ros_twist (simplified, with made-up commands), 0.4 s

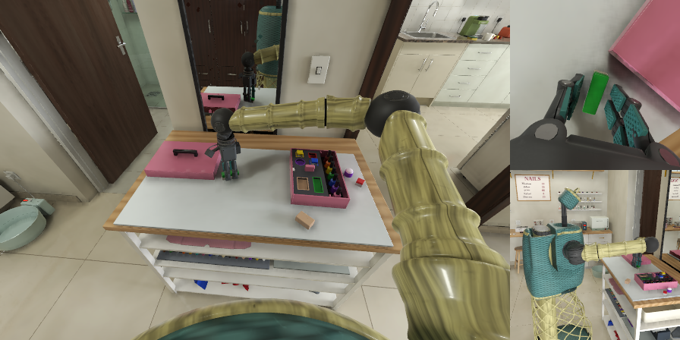R 755 20 43, -1 -1 -100, 99 17 -1, 48. Base. Head -7 43. Camera 133 -10 617, 73 -9 -68, -12 -99 0

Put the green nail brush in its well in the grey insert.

twist: {linear: {x: 0.001, y: 0.002, z: -0.003}, angular: {x: 0.00, y: 0.00, z: 0.00}}
gripper: {position: 0.018}
cmd_vel: {linear: {x: 0.000, y: 0.000}, angular: {z: 0.000}}
head: {pan: 0.00, tilt: 0.00}
